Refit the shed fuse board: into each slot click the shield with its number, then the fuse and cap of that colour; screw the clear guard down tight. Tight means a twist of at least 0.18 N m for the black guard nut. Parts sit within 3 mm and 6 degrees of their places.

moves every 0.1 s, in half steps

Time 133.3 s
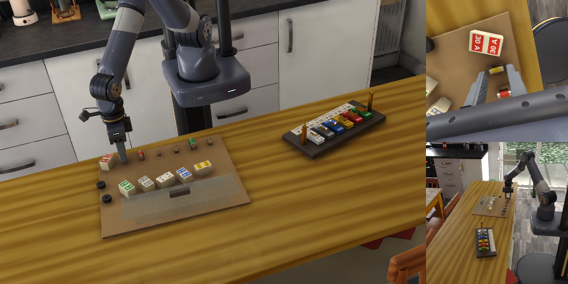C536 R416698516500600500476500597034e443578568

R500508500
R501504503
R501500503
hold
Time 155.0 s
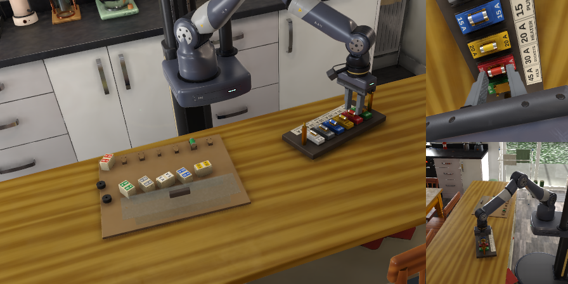C536 R595692546500600500446500584033e533590584

R497490501
R497486501
R497488501
hold
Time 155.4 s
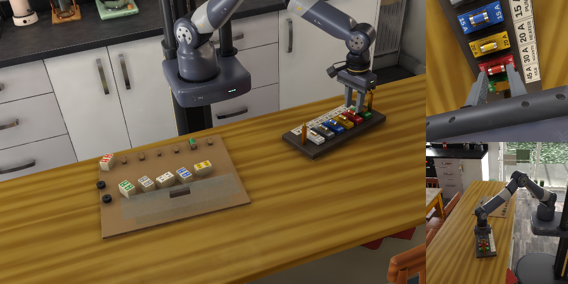C536 R594690546500600500446500584033e533589585

hold
R499498502500500500476
hold
hold
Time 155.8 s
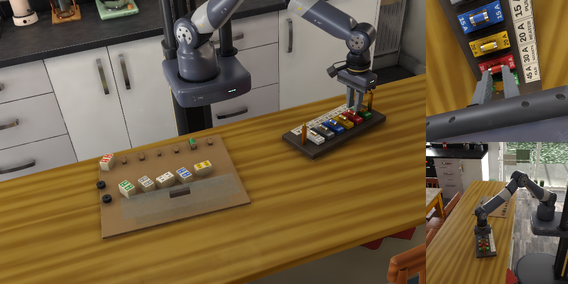C536 R595690546500600500446500584015e533589585

hold
hold
hold
R497500501
R497506501
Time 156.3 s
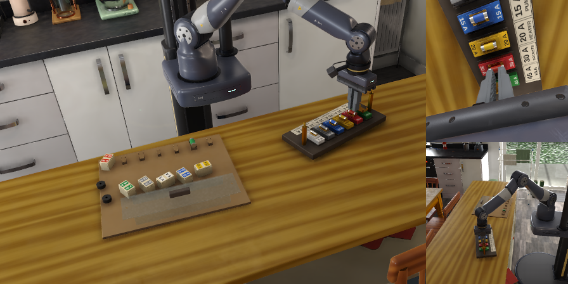C536 R595690546500600500446500584007e533589585

R497512501
R497518501
R496520502
R497530501
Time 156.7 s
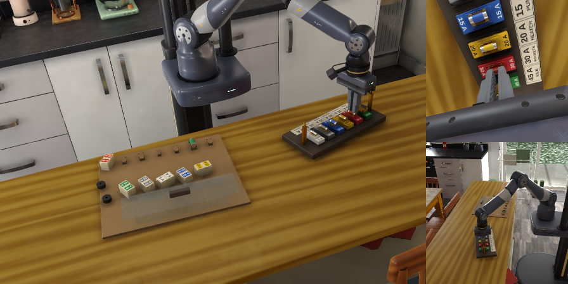C536 R595691546501600500446500584007e533590584

R497538501
R496540502
hold
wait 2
R496518502
